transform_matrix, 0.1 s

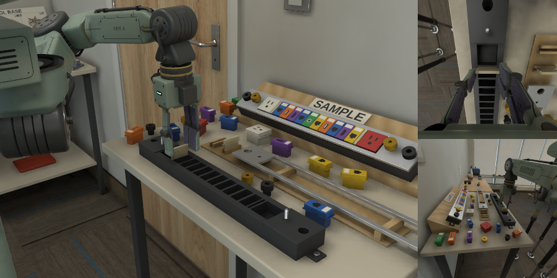R 502 -31 63, 0 0 -100, 100 0 0, 43. Base. Camera 51 -738 438, 55 73 -40, 80 -61 -2
matrix: -0.003 1.000 0.004 0.502 1.000 0.003 0.001 -0.031 0.001 0.004 -1.000 0.063; gripper: 0.043
base: 0.000 0.000 0.000

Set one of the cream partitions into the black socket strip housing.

matrix: -0.003 1.000 0.005 0.502 1.000 0.003 0.000 -0.031 0.000 0.005 -1.000 0.053; gripper: 0.033
